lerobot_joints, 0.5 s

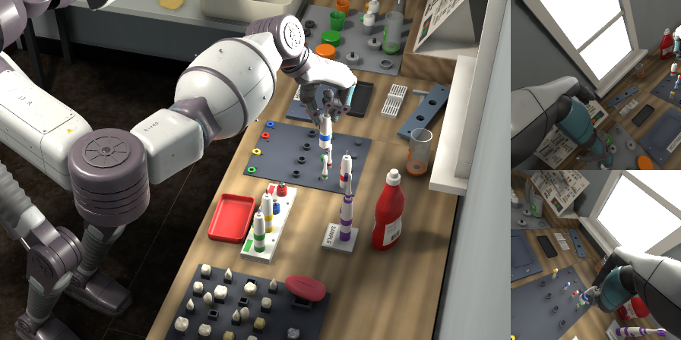R joints 123 14 -90 107 59 -66 53, 644 252 164, -1 0 -100, 69 73 -1, 4, tips 21 40 153, 24 74 155, 9 55 79. L joints 20 65 56 113 77 -97 3, 513 653 318, 0 0 -100, -100 0 0, 119, tips 21 13 152, 30 -130 154, 6 -130 154. Torso joints 291. Camera 1278 -934 1269, -41 60 -68, 83 55 -2
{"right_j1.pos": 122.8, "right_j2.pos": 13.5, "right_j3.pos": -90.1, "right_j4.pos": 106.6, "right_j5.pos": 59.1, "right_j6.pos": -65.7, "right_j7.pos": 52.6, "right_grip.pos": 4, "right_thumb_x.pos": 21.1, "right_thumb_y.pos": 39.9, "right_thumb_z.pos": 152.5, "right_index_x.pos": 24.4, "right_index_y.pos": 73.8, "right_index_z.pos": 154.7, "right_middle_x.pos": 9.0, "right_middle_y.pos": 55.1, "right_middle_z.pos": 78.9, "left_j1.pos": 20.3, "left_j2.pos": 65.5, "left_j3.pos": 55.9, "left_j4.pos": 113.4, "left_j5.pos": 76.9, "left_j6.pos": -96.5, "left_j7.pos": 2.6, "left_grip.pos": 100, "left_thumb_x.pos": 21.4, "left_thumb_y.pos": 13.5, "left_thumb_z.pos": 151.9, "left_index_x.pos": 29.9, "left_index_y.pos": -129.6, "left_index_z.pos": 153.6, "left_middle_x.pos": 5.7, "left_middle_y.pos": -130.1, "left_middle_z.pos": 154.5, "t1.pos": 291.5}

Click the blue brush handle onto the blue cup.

{"right_j1.pos": 122.7, "right_j2.pos": 27.7, "right_j3.pos": -90.6, "right_j4.pos": 118.4, "right_j5.pos": 59.9, "right_j6.pos": -65.6, "right_j7.pos": 51.3, "right_grip.pos": 0, "right_thumb_x.pos": 23.4, "right_thumb_y.pos": 57.7, "right_thumb_z.pos": 147.4, "right_index_x.pos": 27.6, "right_index_y.pos": 55.4, "right_index_z.pos": 148.3, "right_middle_x.pos": 9.0, "right_middle_y.pos": 55.2, "right_middle_z.pos": 78.9, "left_j1.pos": 20.3, "left_j2.pos": 65.6, "left_j3.pos": 55.9, "left_j4.pos": 113.3, "left_j5.pos": 76.9, "left_j6.pos": -96.6, "left_j7.pos": 2.7, "left_grip.pos": 100, "left_thumb_x.pos": 21.4, "left_thumb_y.pos": 13.5, "left_thumb_z.pos": 151.9, "left_index_x.pos": 29.9, "left_index_y.pos": -129.6, "left_index_z.pos": 153.6, "left_middle_x.pos": 5.7, "left_middle_y.pos": -130.1, "left_middle_z.pos": 154.5, "t1.pos": 290.2}
